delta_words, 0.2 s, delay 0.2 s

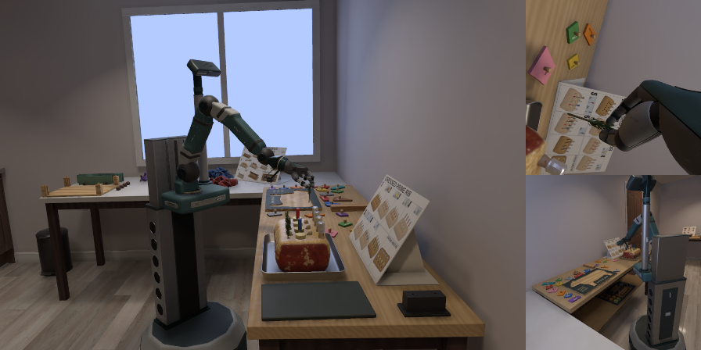R 180 336 1508, 36 47 -80, 91 0 41, 3, tips 15 34 124, 16 59 126, 6 45 65. Base. Camera 559, -1 19 98, 100 3 0

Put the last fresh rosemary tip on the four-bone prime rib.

R left 66 near 83 cw 10 close 3t500506498i501494498m500500500 B500500500
